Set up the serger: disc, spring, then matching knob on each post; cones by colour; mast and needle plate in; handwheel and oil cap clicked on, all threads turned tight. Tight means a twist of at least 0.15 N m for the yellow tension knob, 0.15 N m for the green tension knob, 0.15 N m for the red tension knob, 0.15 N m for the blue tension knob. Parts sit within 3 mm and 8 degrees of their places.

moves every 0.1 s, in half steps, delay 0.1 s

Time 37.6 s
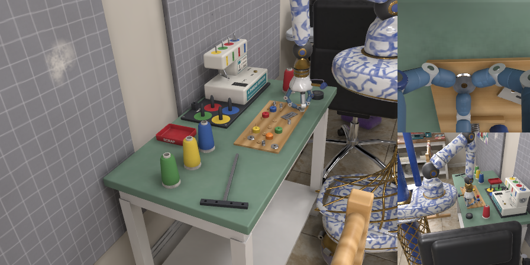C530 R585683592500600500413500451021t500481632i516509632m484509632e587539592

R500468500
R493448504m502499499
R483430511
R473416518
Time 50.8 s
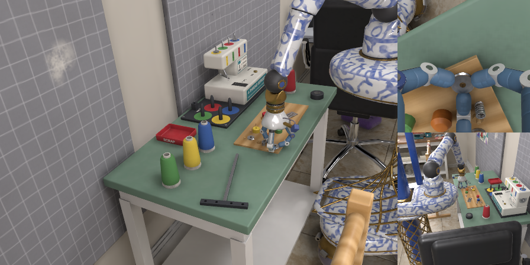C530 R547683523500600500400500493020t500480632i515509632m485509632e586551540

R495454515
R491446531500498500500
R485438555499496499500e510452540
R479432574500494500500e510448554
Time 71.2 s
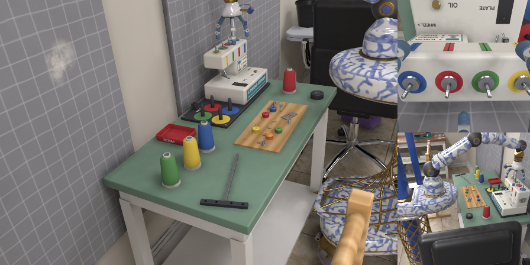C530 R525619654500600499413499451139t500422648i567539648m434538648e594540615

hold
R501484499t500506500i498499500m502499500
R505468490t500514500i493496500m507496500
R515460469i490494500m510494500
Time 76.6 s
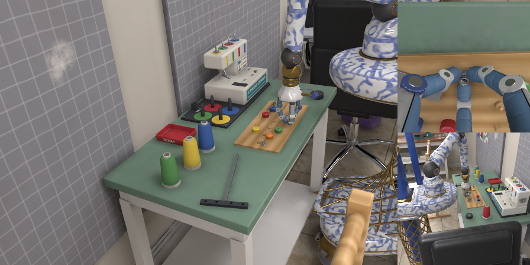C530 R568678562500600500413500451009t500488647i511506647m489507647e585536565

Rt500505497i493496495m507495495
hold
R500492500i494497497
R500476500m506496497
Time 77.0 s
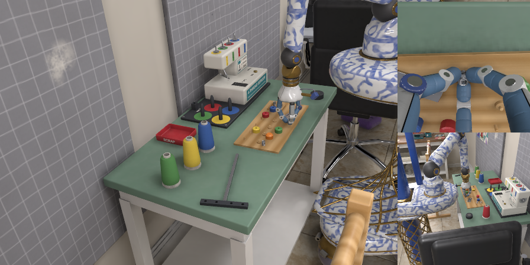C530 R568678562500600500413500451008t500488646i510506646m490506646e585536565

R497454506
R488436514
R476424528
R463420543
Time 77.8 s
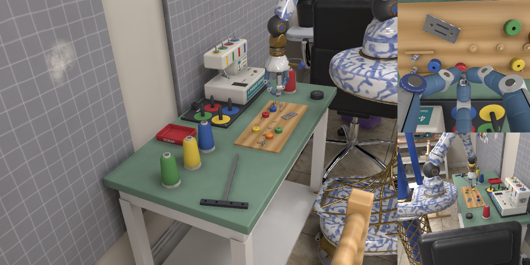C530 R557651575500600500413500451008t500488646i510506646m489506646e599520579

R441438569
R441440569
R440442570
R440444573i495496497e496508523
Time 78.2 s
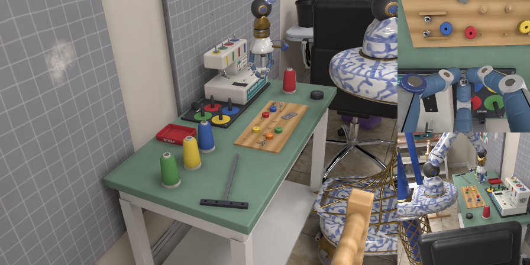C530 R545638590500600500413500451008t500488646i510506646m489506646e602518587

R438446574
R437448573
R438450574
R438452574
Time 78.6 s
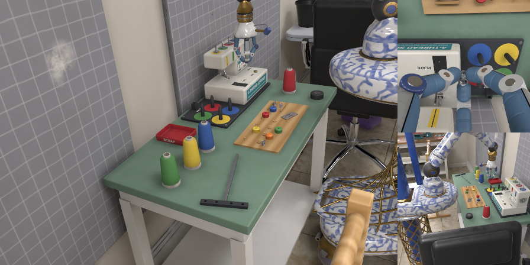C530 R532627605500600500413500451008t500488646i510506646m489506646e600521593

R437454576
R434456576
R432460577
R432464577
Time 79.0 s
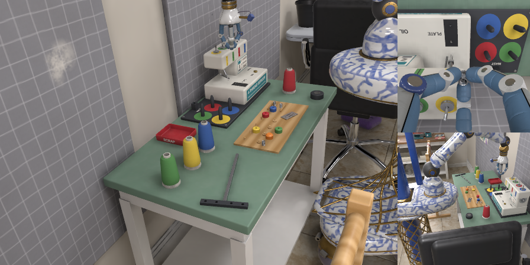C530 R519617621500600500413500451008t500488646i510506646m489506646e594529599

R438474572
R448486562
R462502544
R478518523
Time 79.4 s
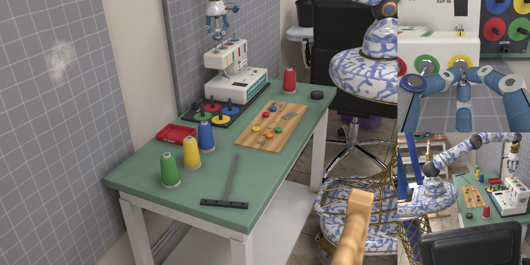C530 R507612636500600499413500452008t500488646i510506646m489506646e584547606

R490520510
R497510503
hold
hold
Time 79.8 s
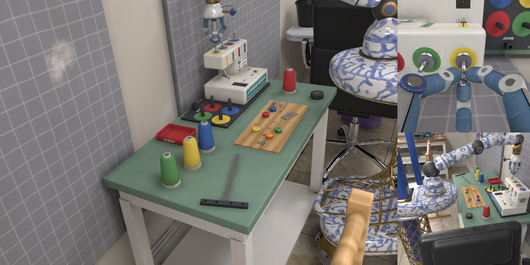C530 R505615638500600500413500452008t500488646i510506646m489506646e581556608

hold
R500502500
R500506500
R499510501
R499510501
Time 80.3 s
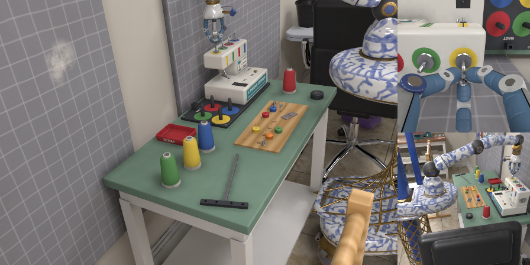C530 R505616638500600500413500452008t500488646i510506646m489506646e581556608

R500510500
R501510499
R501510499
R500510500
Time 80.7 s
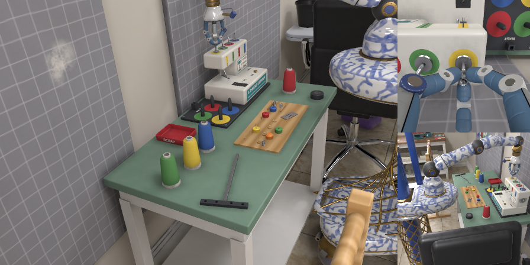C530 R505618638500600500413500451008t500488646i510506646m489506646e581556608

R500510500
R500512500t500506497i495497497
R500510500
R500510500
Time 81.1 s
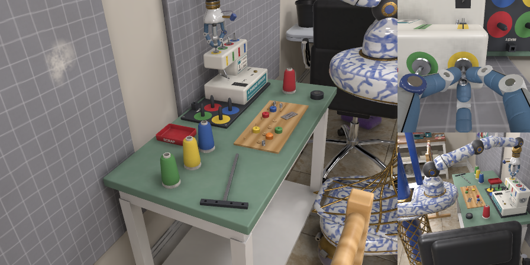C530 R505620638500600500413500452008t500488646i510506646m489506646e581556608

R500510500
R500510500
R500510500
R500510500
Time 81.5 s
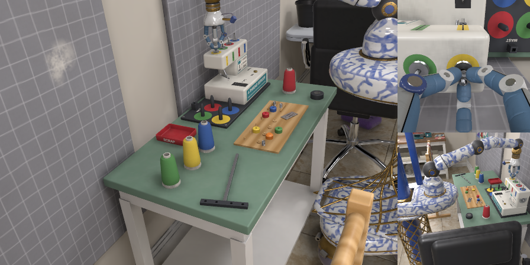C530 R505623638500600500413500451008t500488646i510506646m489506646e581557608

R500508500
hold
hold
R500502500
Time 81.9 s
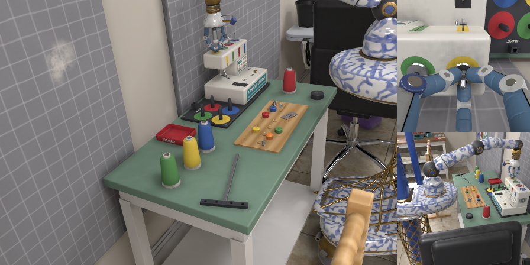C530 R505624638500600500413500451008t500488646i510506646m490506646e581557608

hold
Rt500503499i497498499m504497498
Rt500501500i499500500m501499500
Rt500499500i501500500m499500500
Rt500499500i501501500m499501500
Rt500498500i502501500m498501500
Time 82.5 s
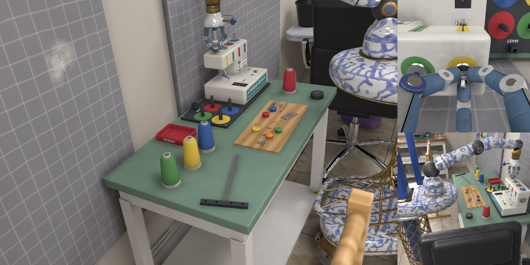C530 R505624638500600500413500451010t500487646i511507646m489507647e581557608

Rt500497500i502501500m498501500
R500492500t500494500i505503500m495503500
R500478500
R502460496500498500500
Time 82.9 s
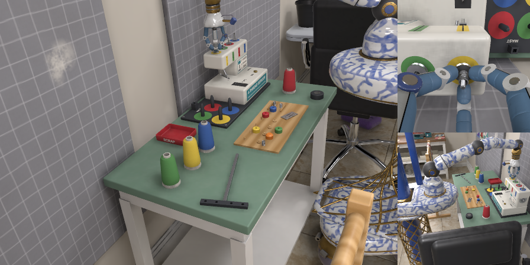C530 R505623638500600500413500452018t500482646i514508646m485509647e581557608

R506442483500496500500i502501500
R512438464500494500500m499500500
R522454433500494500500
R528476410500492500500
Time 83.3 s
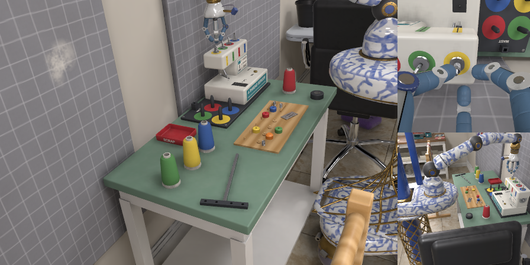C530 R507612632500600500414500449023t500481646i517510646m483510647e583550606

R533498398500490500500
R535514394499488499500
R535526394499486499500
R533532395499486499500
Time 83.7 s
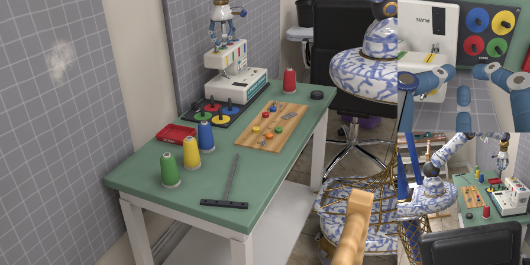C530 R513613611499600500418500442023t500481646i517510646m483510647e590533597

R533538398499486499500
R532540399499486499500
R533544401500484500500
R531546402500484500500
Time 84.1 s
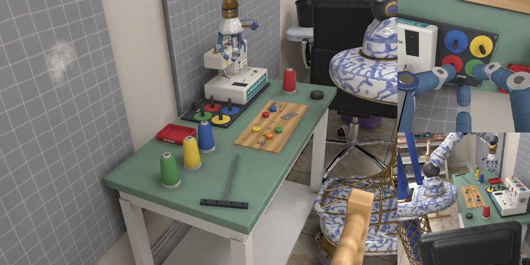C530 R520621589500600500425500434023t500481646i517510646m483510647e594526589

R531548402499484499500
R530550403499486499500
R530554403500486500500
R530554406500484500500
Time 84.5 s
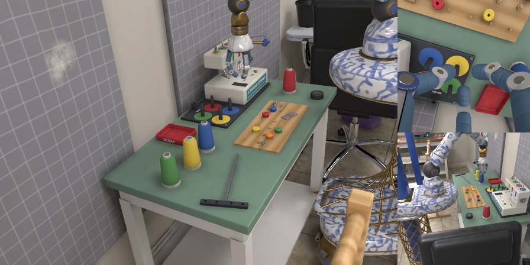C530 R526632569500600500433500426023t500481646i517510646m483510647e594525581

R530556406500484500500
R530558409499486499500
R530562409497488500500
R528564410499488501500
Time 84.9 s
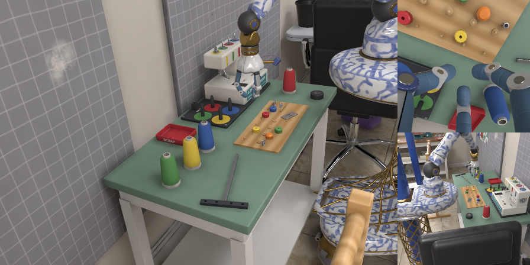C530 R532644549501600500441501419023t500481646i517510646m483510647e591528572

R528566413500490500500
R525566422500490500500
R520564437499492501500
R514556457
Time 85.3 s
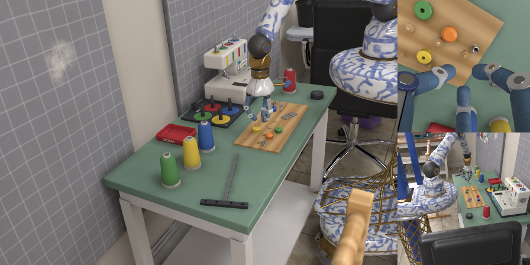C530 R537658532500600500447501415023t500481646i517510646m483510647e586536561

R506546478500498500500
R502532493
R500516500
hold
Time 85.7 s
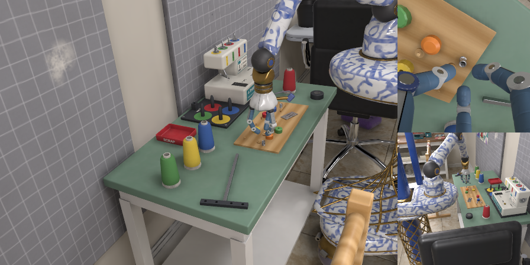C530 R538667528500600501449501414023t500481646i517510646m483510647e583543555

hold
hold
R499508501i499500500m501500500
R497518503
R496528501
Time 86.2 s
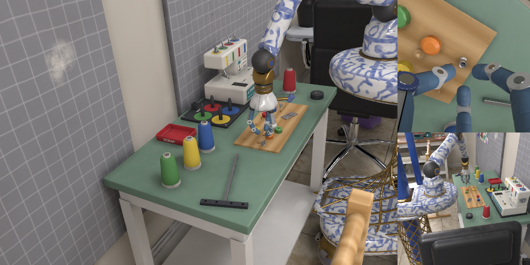C530 R538668528500600500449500414023t500481646i517510646m483510647e583543555

R496534501
R499536501
R500532500
R501524501
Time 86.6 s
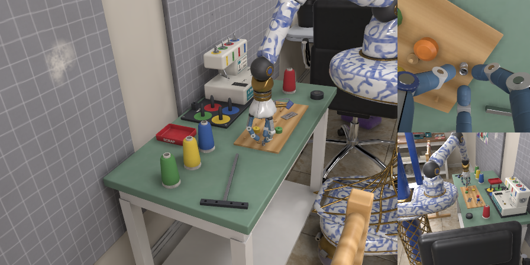C530 R538675528500600500449501414023t500481646i516510646m484510647e580550554

R500516500
R500510500
hold
hold
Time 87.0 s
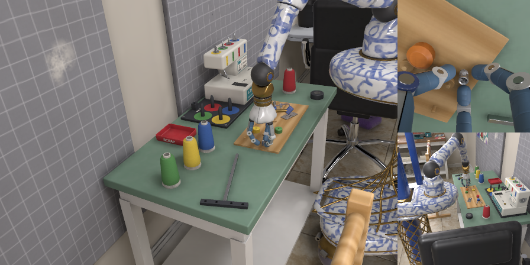C530 R538678528500600500449501414023t500481646i516510646m484510647e580551554

hold
Rt500505500i496497500m504497500
hold
Rt500505500m505497500
Rt500505500i496498500m505497500
